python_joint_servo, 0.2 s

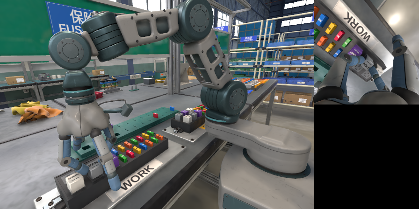R joints 8 -74 27 84 0 69 -21, 402 369 86, 0 0 -100, 5 100 0, 24, tips 0 -21 157, 99 0 156, 0 22 157, -108 0 151. Torso joints 585. Base. Camera 69 504 326, 62 -73 -29, -77 -64 -4
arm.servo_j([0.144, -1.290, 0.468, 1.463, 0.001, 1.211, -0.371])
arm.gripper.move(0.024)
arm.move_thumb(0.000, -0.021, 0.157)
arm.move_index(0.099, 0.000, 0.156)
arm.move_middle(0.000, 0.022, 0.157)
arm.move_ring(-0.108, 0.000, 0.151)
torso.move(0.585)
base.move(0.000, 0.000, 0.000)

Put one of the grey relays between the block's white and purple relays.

arm.servo_j([0.145, -1.288, 0.474, 1.464, 0.000, 1.207, -0.372])
arm.gripper.move(0.009)
arm.move_thumb(0.000, -0.012, 0.153)
arm.move_middle(0.000, 0.007, 0.150)
arm.move_ring(-0.109, 0.000, 0.150)
